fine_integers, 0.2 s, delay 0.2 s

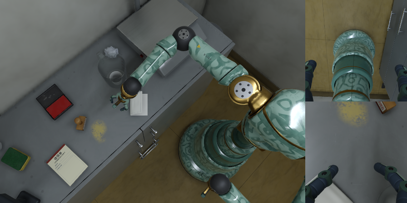R 362 -486 96, 43 -19 -88, 14 -95 27, 39, tips 0 -25 96, 0 25 97. L 303 -5 26, 0 0 -100, 0 -100 0, 83, tips 0 50 96, 0 -49 97. Camera 447 -188 1015, -21 -22 -95, -72 69 0
36237,-48643,9565,28224,2942,6114,3939,0,-2541,9614,0,2488,9680,30285,-500,2627,-31397,-2,33,8320,0,4966,9636,0,-4936,9670

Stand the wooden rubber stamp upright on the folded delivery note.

40101,-50491,10521,27467,-469,8837,3960,0,-2582,9687,0,2514,9682,30278,-498,2628,-31406,-1,16,8320,0,4966,9636,0,-4936,9670
